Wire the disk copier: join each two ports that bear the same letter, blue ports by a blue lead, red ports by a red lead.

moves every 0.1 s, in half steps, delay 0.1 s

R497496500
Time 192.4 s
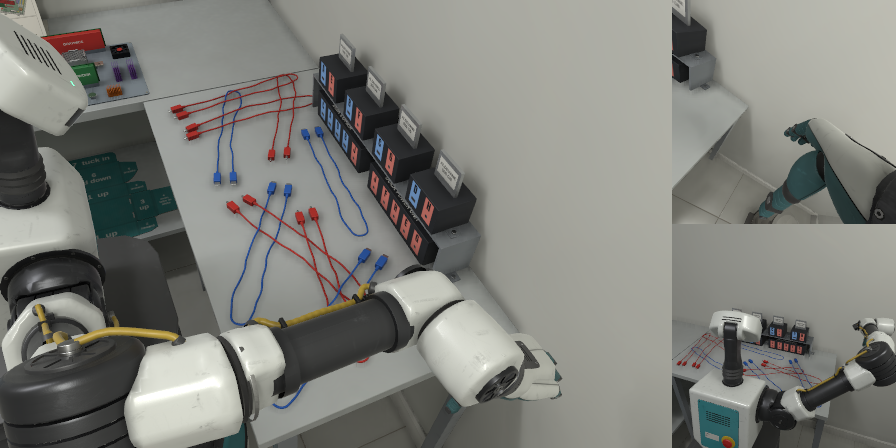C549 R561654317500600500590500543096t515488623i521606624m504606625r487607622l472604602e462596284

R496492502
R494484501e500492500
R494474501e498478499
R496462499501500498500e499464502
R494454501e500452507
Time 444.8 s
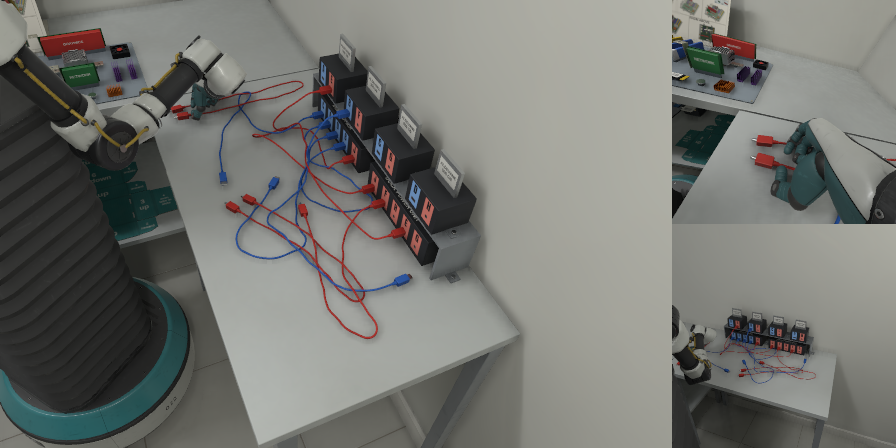C549 R421707521460591493477497597009t518530606i517565608m506544574r490540566l479539560e401663438

R492514497
R489506498i501494499
R489502498i501494499
hold
Rt500501501i500495500
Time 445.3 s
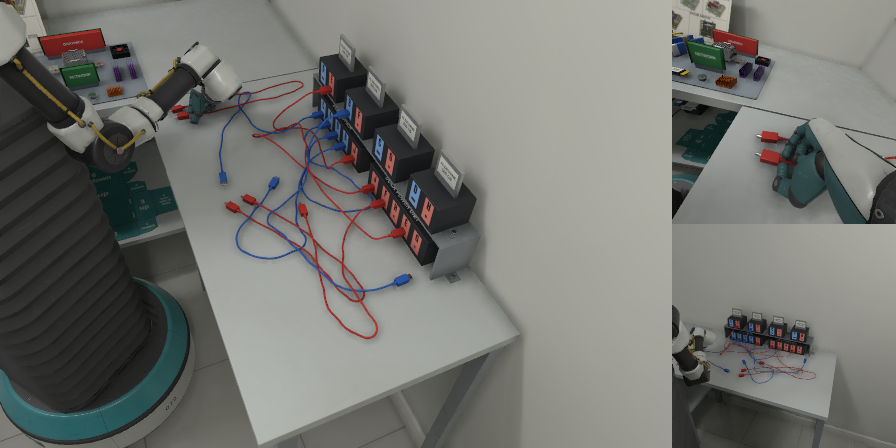C549 R420710520460591493477497597000t518535605i519556608m506544574r490540566l479539560e400663437

Rt500502501i500496500
Ri500496500
Rt500501500i500498499
Rt500505497i501494496m500500498r500501498l500501498
R496492499t501509496i502490494m500500497r500500497l501500497
R497472501t501510495i502490494m500500497r500500497l501500497
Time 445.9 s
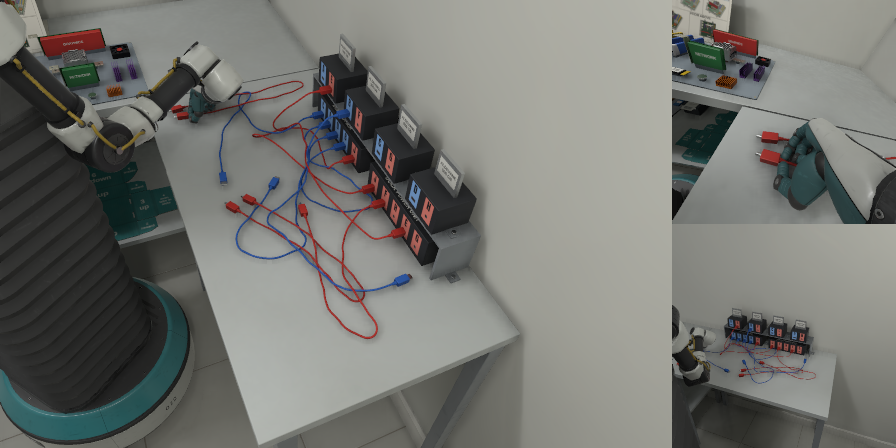C549 R420710520460591493477497597000t518536605i519553608m506544573r490540565l479539559e399663437

R506444499502504501500t501508497i502492496m500500497r500500497l501501497
R518422495502510501500t500505498i500495497m500500497r500500497l501500497
R529428481500524500500i499496498m500500497r500500497l500500498
R538450463500544500500m500500497r500500497l500500498
R544476447500558500500i500495497m500500497l500500498
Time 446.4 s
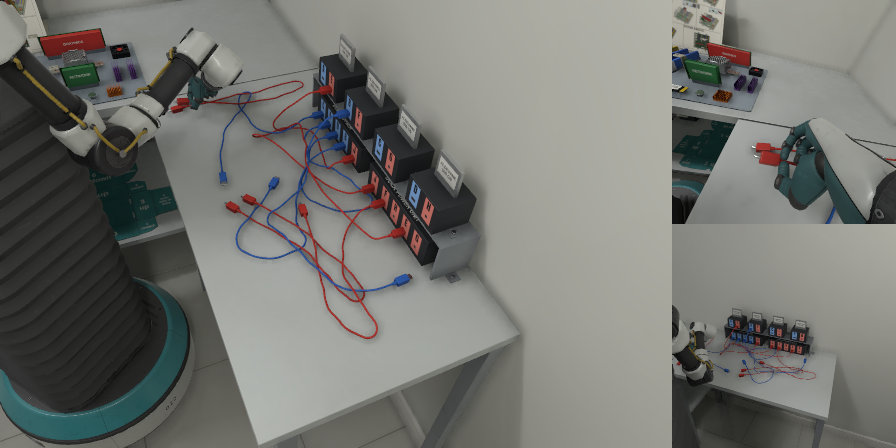C549 R423697519459591497485496599000t517537606i520552608m506544568r490540560l479539555e403663433

R546484444500564500500m500500497r500501498l500501498
R545484446500564500500t502506497i501493496m500500497l500501498
R544484447502564501500t502507497m500501498r499501498
R541486448502560501500t502508496i502492495m500501498r499501499l500501499
R538488453500556500500t502510496i502491495
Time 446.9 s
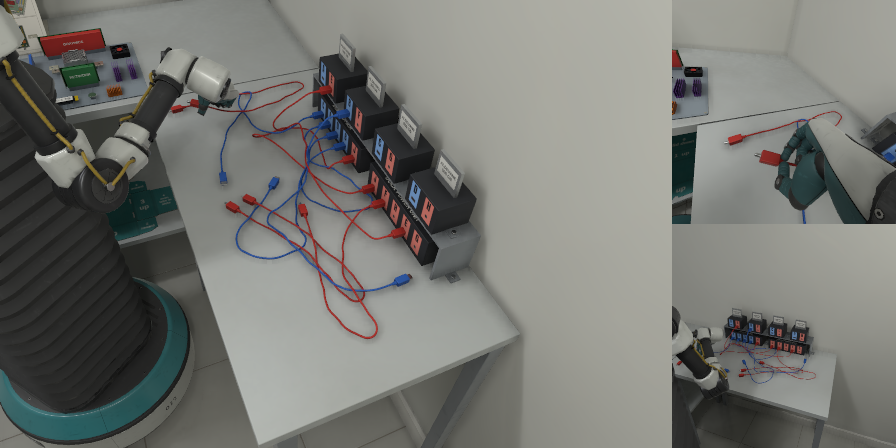C549 R435693507463591518537496593000t516536606i519552608m506544564r490541557l479541552e404663408

R531490463500546500500t502511495i502490494r500502499l500501499
R522492474500536500500
R513494484500522500500t502509495i502491494
Rt502506497i501494496
Rt502505498i501495497
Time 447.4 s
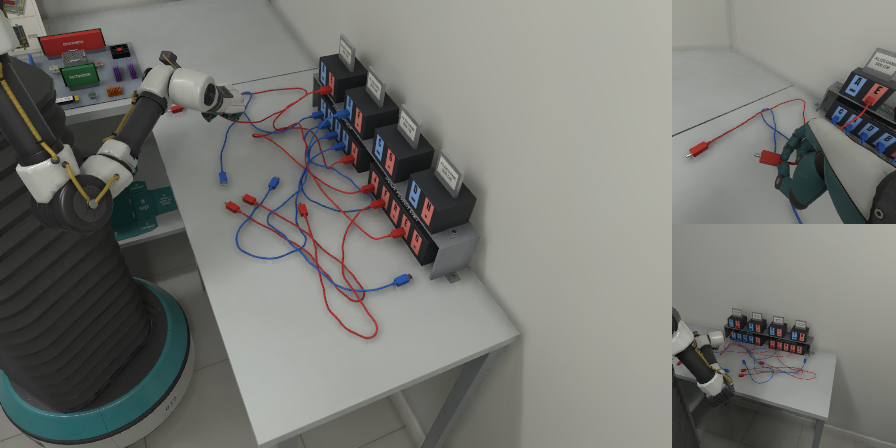C549 R443691498472591531567496574000t516537606i519552608m506545563r490543556l478542551e402661395

hold
hold
R499498502
hold
R501500503
hold
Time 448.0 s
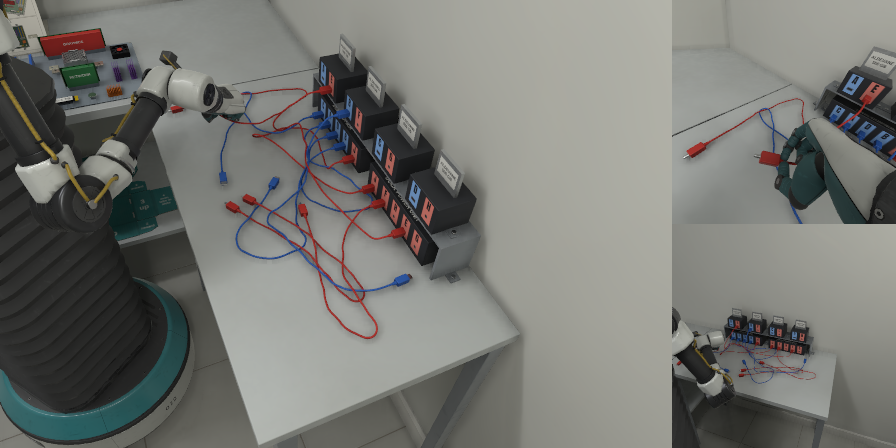C549 R443691498472591531568496573000t516537606i520552608m506545563r490543556l478542551e402661395

hold
hold
B500498497
B498491487
B496480472
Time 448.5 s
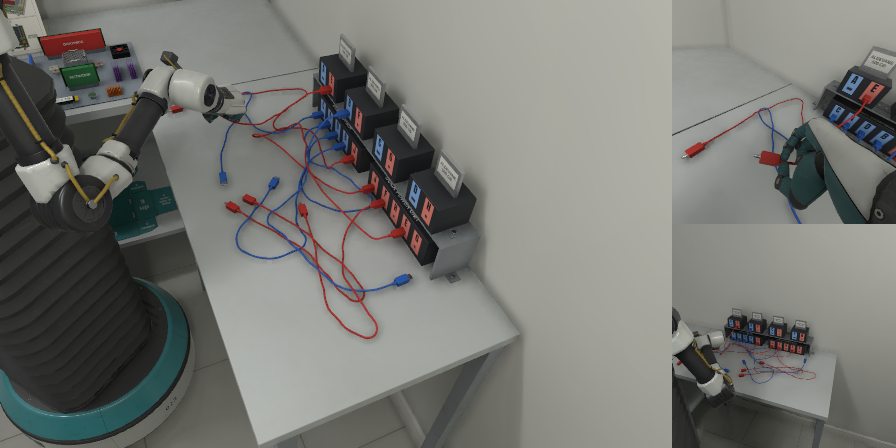C549 R444691497472591531568496573000t516537606i520552608m506545563r490543556l478542551e402661395

B493470458
B492464450
R503498495 B491462446
B491462447
B492467452
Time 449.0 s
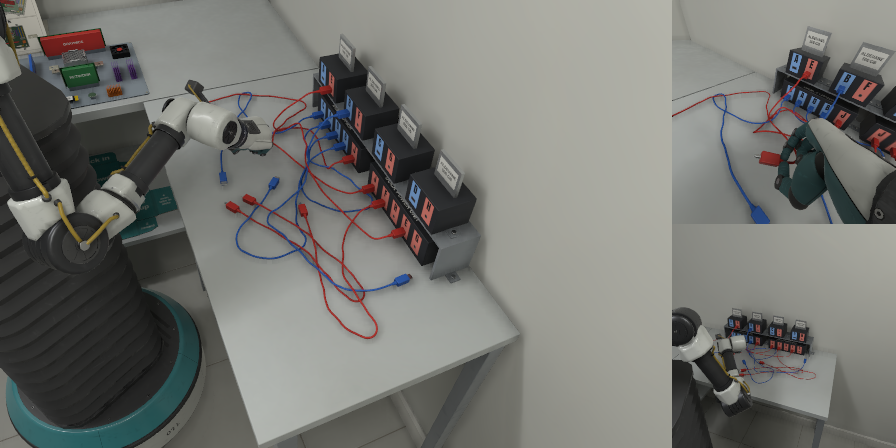C549 R465691467477591535579496561000t516537606i520552608m506545563r490543556l478542551e406661376

B494474462
B496484476
hold
hold
hold
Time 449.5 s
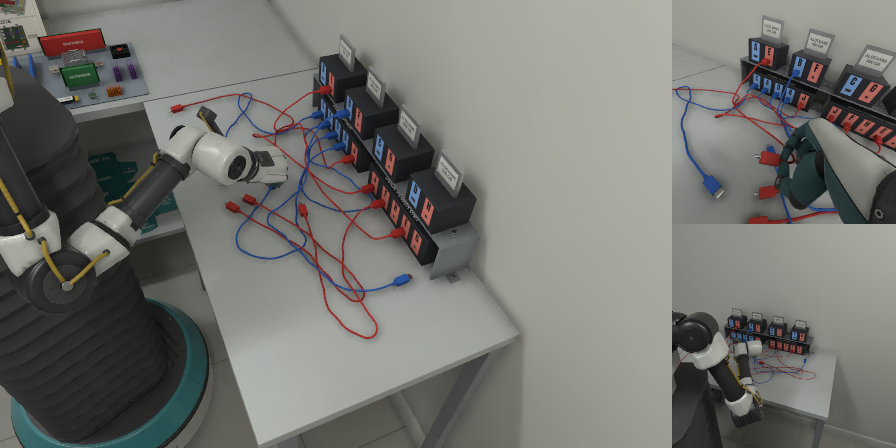C549 R473691448481591537585496553000t516537606i520552608m506545563r490543556l478542551e406661361

hold
hold
hold
hold
hold
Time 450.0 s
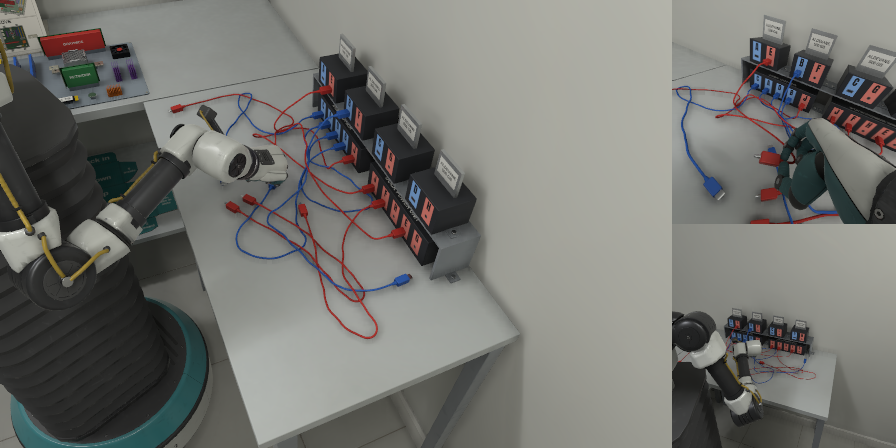C549 R473691449481591537585496553000t516537606i520552608m506545563r490543556l478542551e406661361

hold
hold
hold
R510500495500512500500
R523502488500524500500
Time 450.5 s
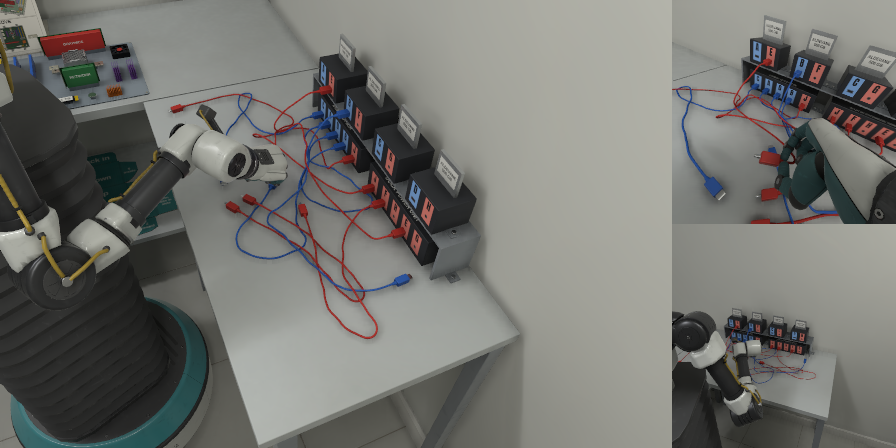C549 R473691449481591537585496553000t516537606i520552608m506545563r490543556l478542551e406661361

R538506481500540500500
R548506476500554500500
R557508473500564500500i501494496
R562508472500568500500t502507497i501493496
R564510471498570499500t502508496i501492495
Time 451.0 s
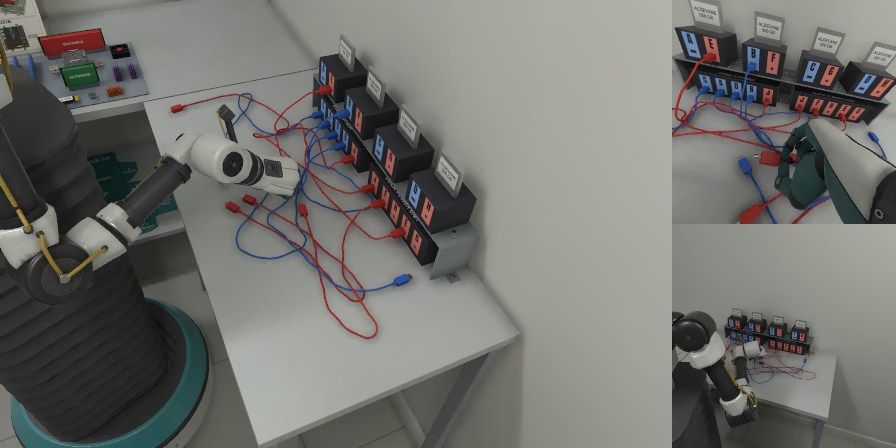C549 R485693443497591542599497514000t517537606i521552608m506545563r490543556l478542551e403663365

R565510469499570497500t502509495i500491494
R564510471499572497500t502510495
R564508471498572499500t502511494i501490493
R566508473500572500500
R566508471500570500500
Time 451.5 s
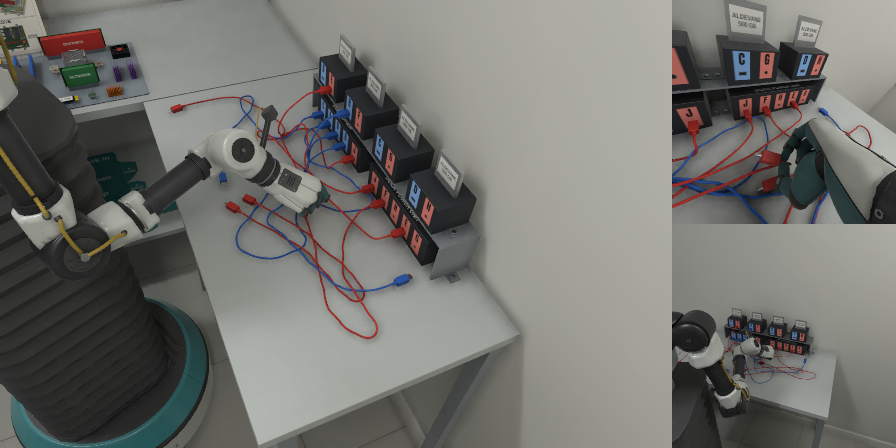C549 R502696435522591536589496455000t516537606i520552608m506545563r490543556l478542551e405666378

R564510472498568499500
R566508473498570499500
R565508475499570497500
R562508476499564497500
R561516488500548500500
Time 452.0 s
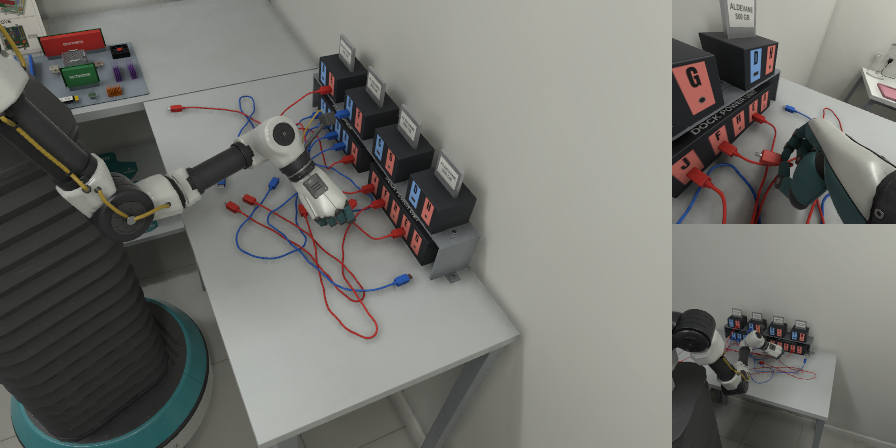C549 R520699427539591517549496413000t516537606i519552608m506545563r490543556l478542551e419662396

R561522501500532500500
R551526510500516500500
R535522514
R516512509
Rt503509496i502491495
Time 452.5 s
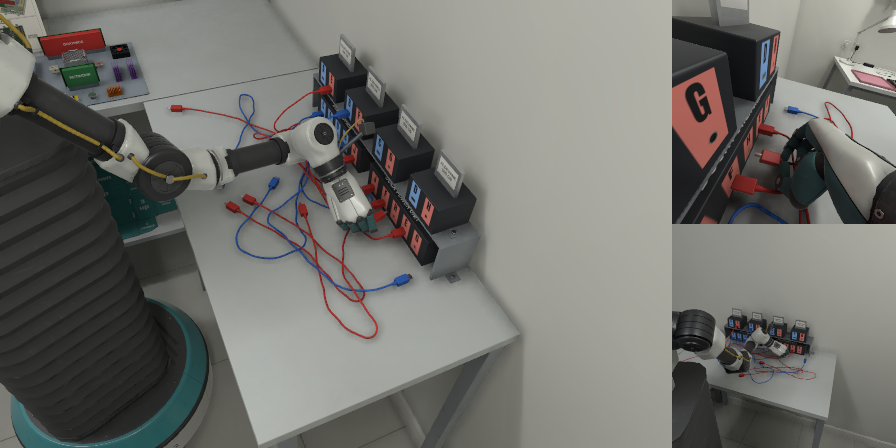C549 R533705428541591509530496405000t516537606i519552608m506545563r490543556l478542551e434652411

Rt502506497i501494496
Rt502505498i501495497
hold
hold
hold
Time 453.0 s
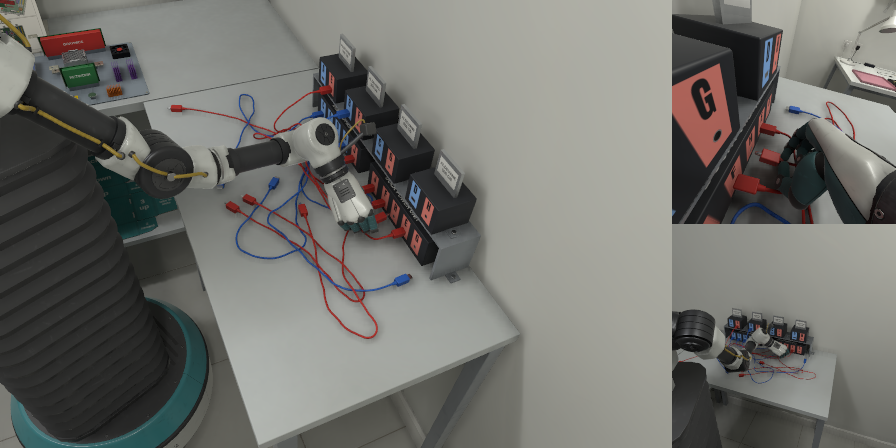C549 R533705428541591509530496405000t517537606i519552608m506545563r490543556l478542551e435651412

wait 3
R498496499
hold
R499494497
hold
hold
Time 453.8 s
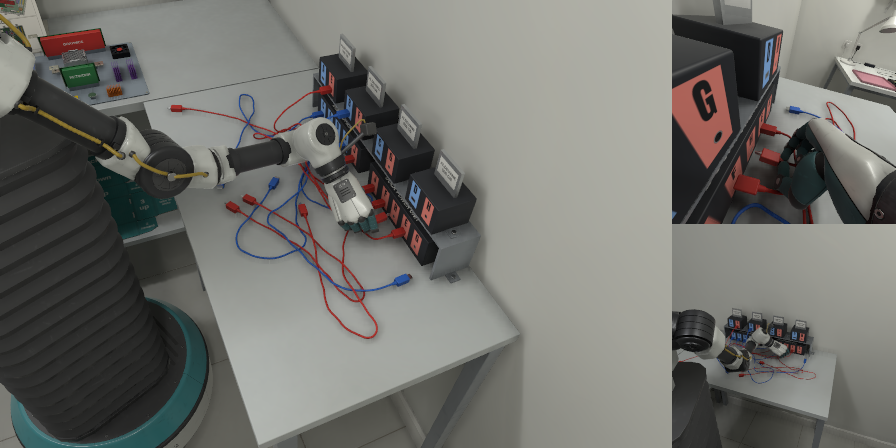C549 R533705428541591510530496405000t517537606i519552608m506545563r490543556l478542551e435651412

hold
R501500496499500504500
R504502495498502506500
R508500496
R504498499
R504496501
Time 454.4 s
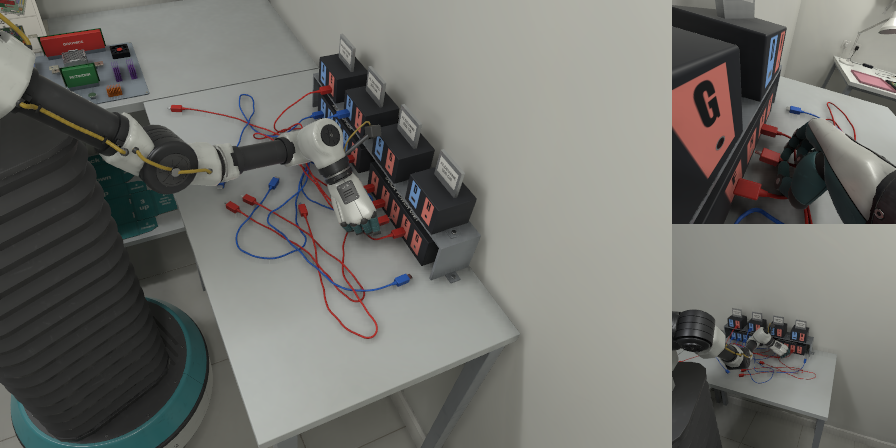C549 R535706427539592509530496405000t517537606i519552608m506545563r490543556l478542551e437650413

R501494503
R501496503
R503496503
R506494502
R506490502
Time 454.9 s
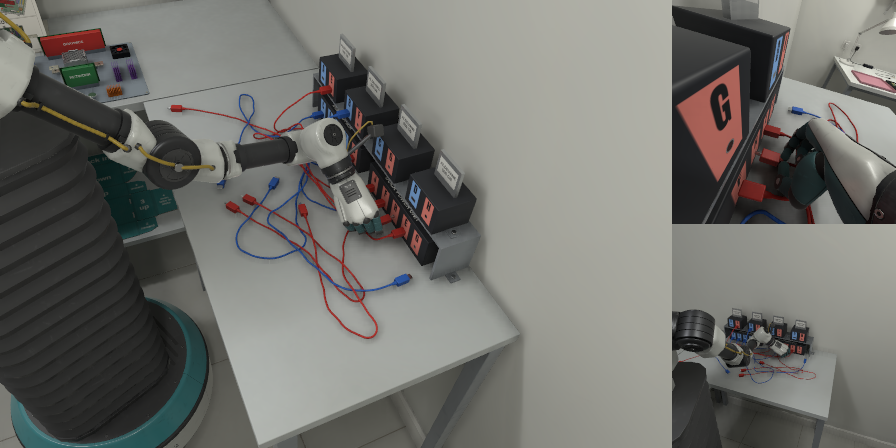C549 R536706428539592508530496405000t516537606i519552608m506545563r490543556l478542551e438648414

Rt502506497i502493496
R501492503t502507496i502492495
Rt502508496i501491495
Rt502510495i499490494
Rt501511495i498490493
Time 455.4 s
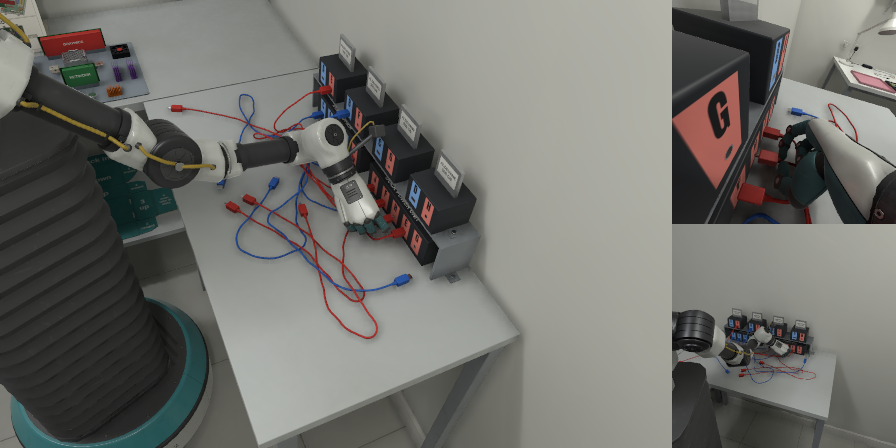C549 R536706427539592508529496404000t517537606i522552609m506545563r490543556l478542551e438648414

Ri500490493
hold
hold
R505492504
R510488508
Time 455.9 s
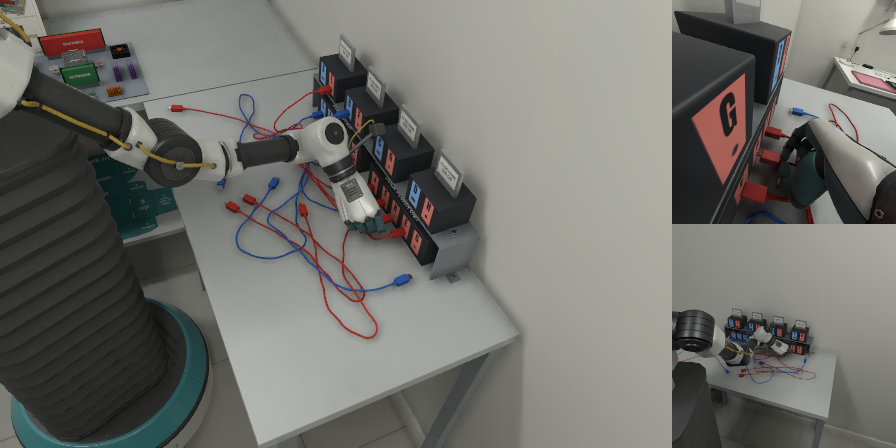C549 R536706428539592508530496405000t515537606i520552608m506545563r490543556l478542551e439647414

R515486513
R518488516
R523490520501498498500
R527488521
R524490518
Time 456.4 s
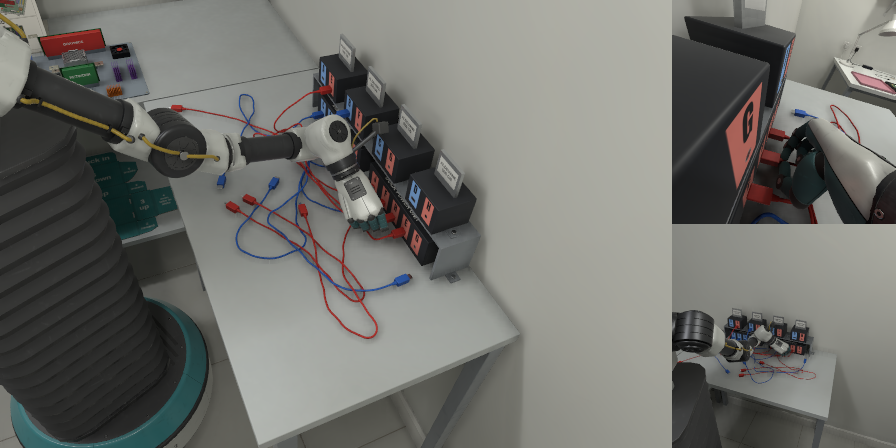C549 R538705429538592507529496405000t515538606i520552608m506545563r490543556l478542551e441644417

R522490518
R515490511
R506490506
R502492501
R497492497
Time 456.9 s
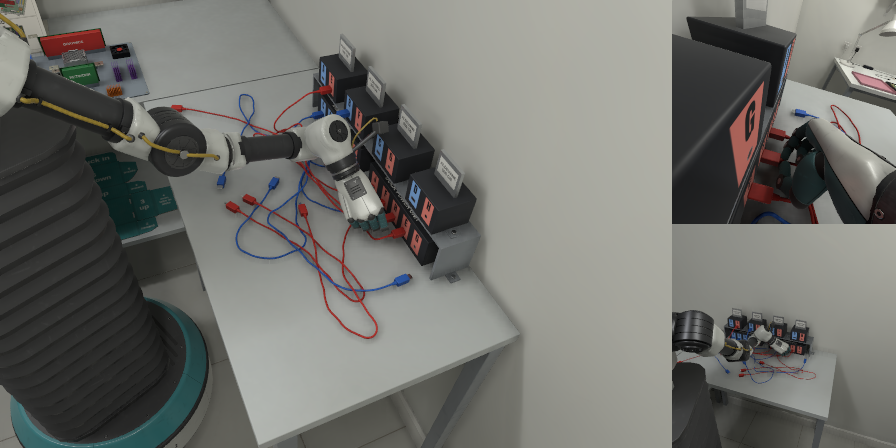C549 R538705429539592508530496405000t515538606i520553608m506545563r490543556l478542551e441644418

R496492499
R496492499
hold
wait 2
R498494499
Rt503511494i502489493
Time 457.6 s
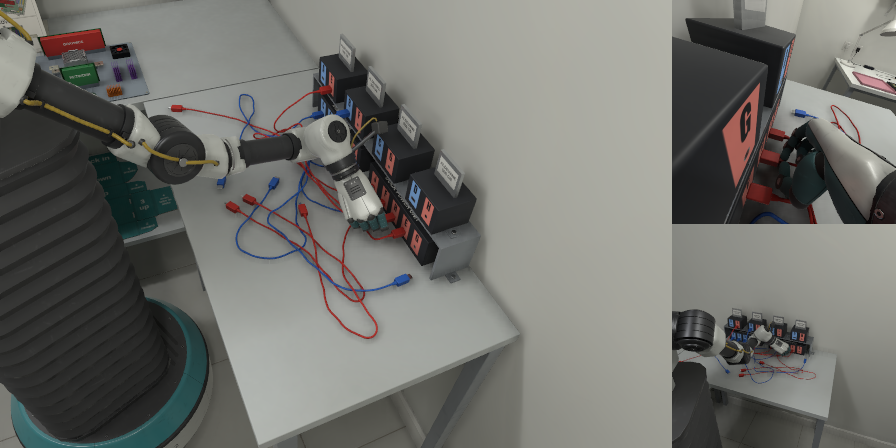C549 R538705429539592508530496405000t515537607i520552609m506545563r490543556l478542551e440646415

Rt503507496i501494495m500500503r500499502l500499501
Rt502499498i499504498m500499506r500499504l501498505
Rt502494501i498511499m500498508r500497507l501498508
Rt502493500i498512500m500499508r500498507
Rm500498504r500499505
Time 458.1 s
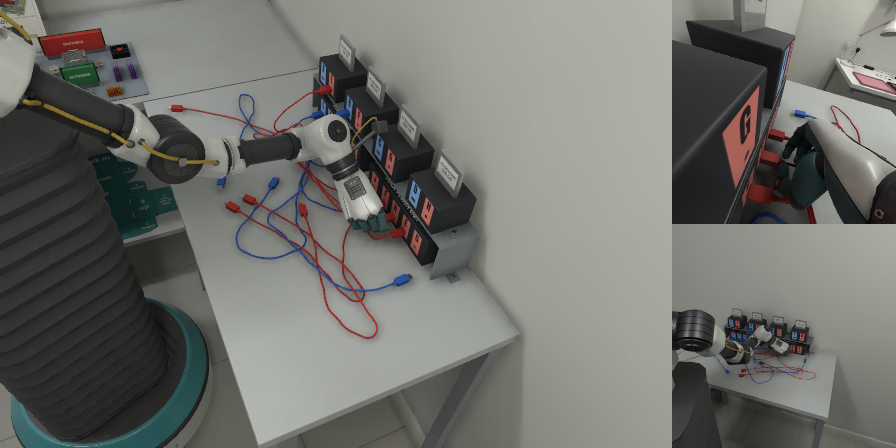C549 R538704429539592508530496405002t517534606i518559607m506543570r490540562l479539557e440646415

Rm500500502r500500502l500500502
Rm500501502r500500502
R496494501
R490476497i500499500
R481458494
R466448487500492500500
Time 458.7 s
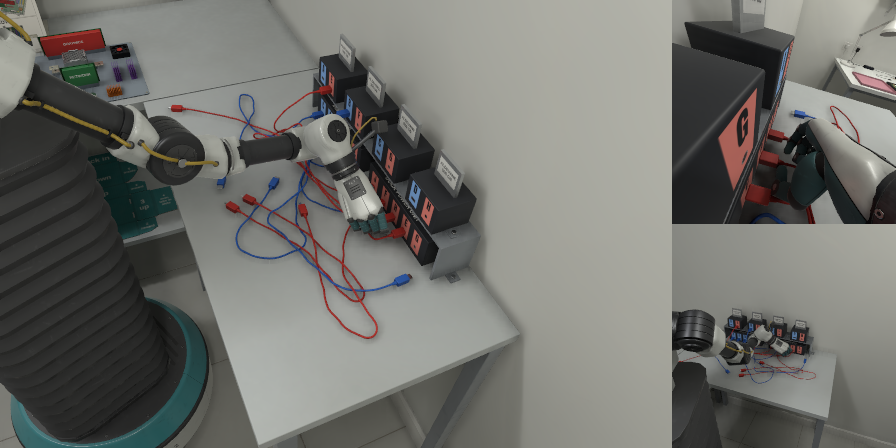C549 R537703429539592508530496405009t518530606i518564608m506544574r490540566l479539560e439647414

R452450484500486500500
R446458486500472500500
R447478495500454500500t500501500
R449494500500440500500
R453500502501434498500
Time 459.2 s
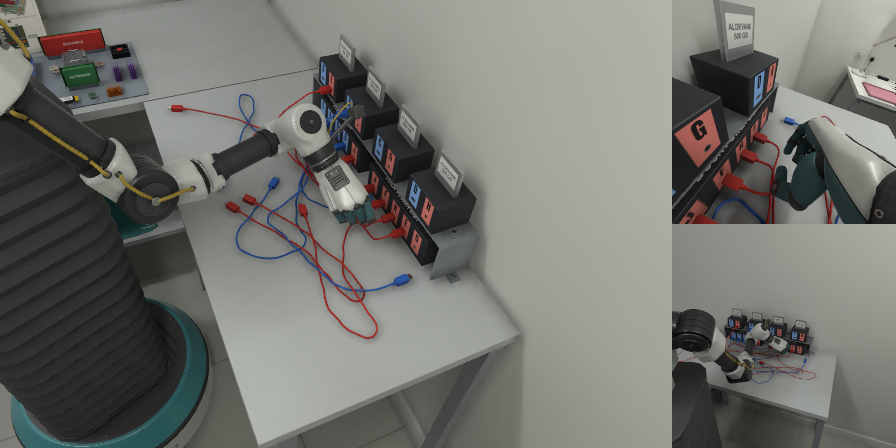C549 R527694426536592516548496412009t518530606i518564608m506544574r490540566l479539560e428658399

R453500503501434498500
R451502503500432500500
R453502503502432501500
R454500504502432501500
R454500506502434501500
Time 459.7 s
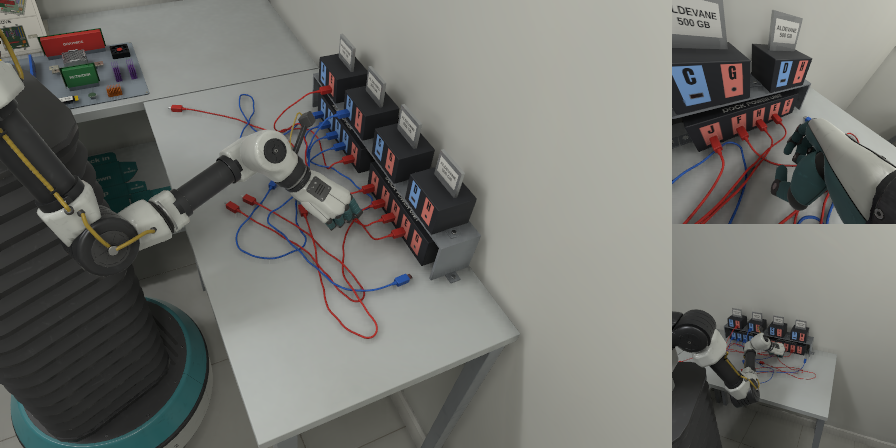C549 R515695427522592533588496452008t518530606i518564608m506544574r490540566l479539560e417662375

R454502506502434501500
R456504505502436501500
R458504505502438501500
R468510506502450501500
R482526505500470500500
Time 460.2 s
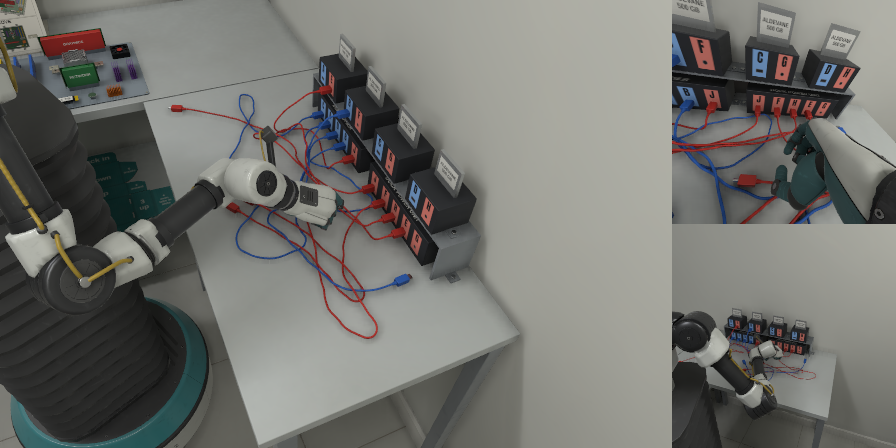C549 R503696429501591541600496506008t518530606i518564608m506544574r490540566l479539560e417654353

R493530502
R497520501
R499504502500500500500
hold
hold
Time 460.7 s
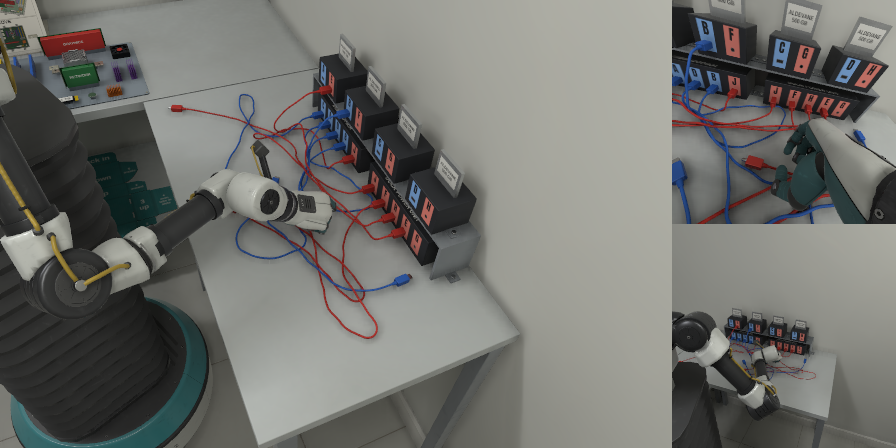C549 R500701429495591541598496520008t518530606i518564608m506544574r490540566l479539560e417653351

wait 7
R501498504
hold
hold
hold
R496508511500502500500
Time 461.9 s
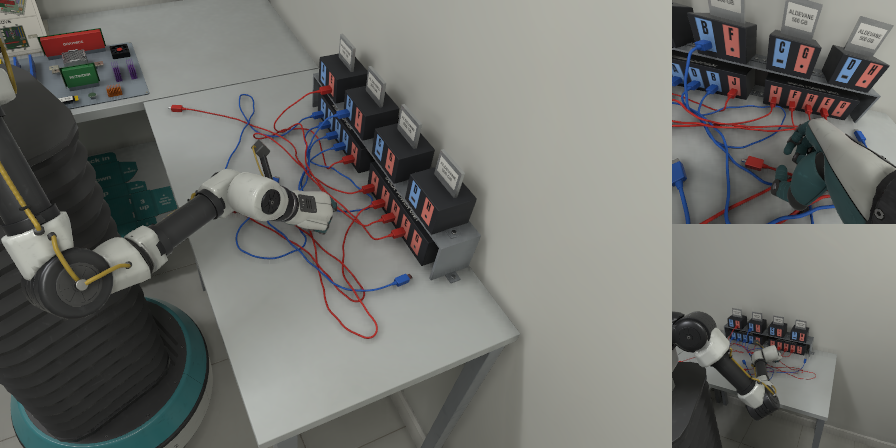C549 R500701429495591540598496520008t518530606i518564608m506544574r490540566l479539560e417653352

R495520522500504500500
R494530530500504500500
R496530526500504500500
R496528518
R497524510t500504500i501495500
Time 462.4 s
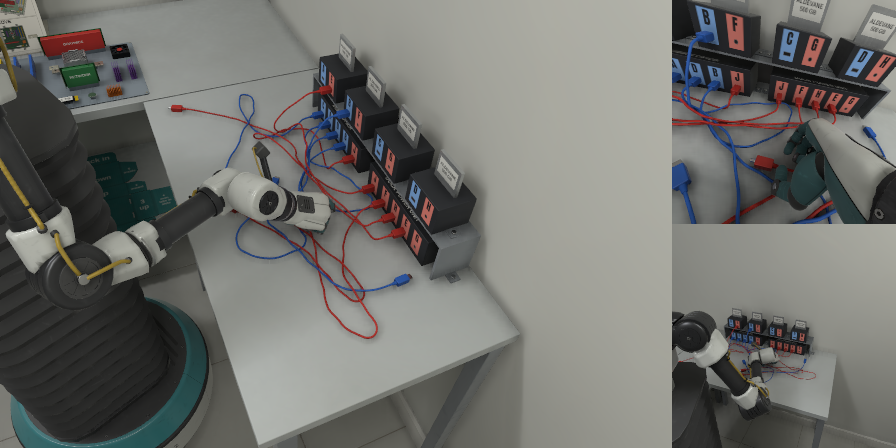C549 R500706434496591541598497517008t518530606i518564608m506544574r490540566l479539560e414658360

R494514506
R489504507t500504500i501495500
Ri500495500
R494502504i500495500
Rt500501500i500495500
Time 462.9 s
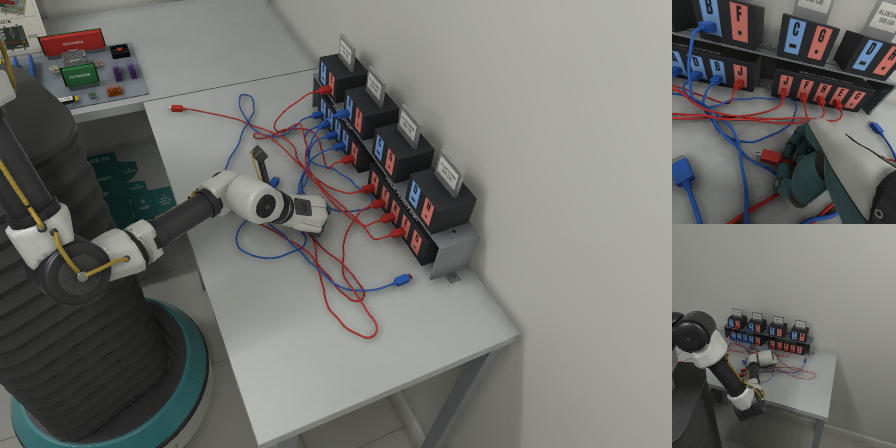C549 R498710435496591541599497517001t517535606i519558608m506544574r490540566l479539560e412660363

Rt501497501i501495500
Rt501499500i500499499
Rt501503499i501496497m500500499r500500499l500500499
Rt501508497i501493495m500500497r500500497l500500497
Rt502510496i502491495l501500497
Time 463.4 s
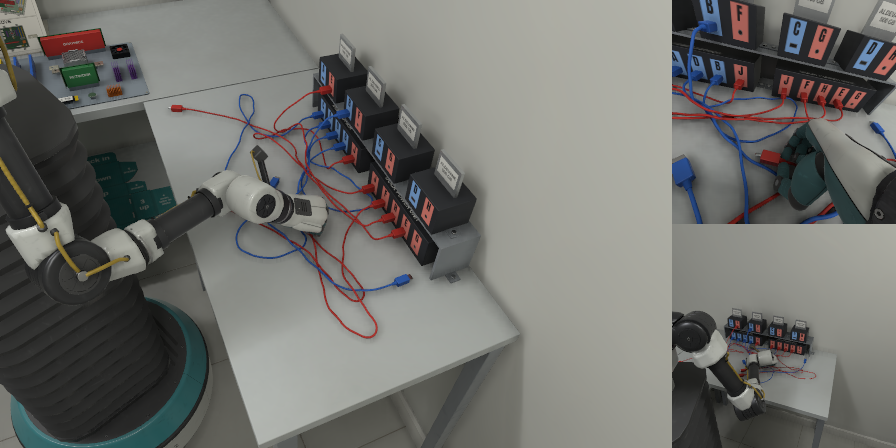C549 R498710435496591541599497517000t517535605i519553608m506544574r490540566l479539560e412660363

R499498504i502491495m500500497r500500497
R499480502m500500497r500500497l501501498
R499458502500502500500t502509496m500500497r500500497l501500498
R502430501500508500500i501492496m500500497r500500497l500500498
R504414506500518500500t501505498i501495498m500500497r500500497l500500498
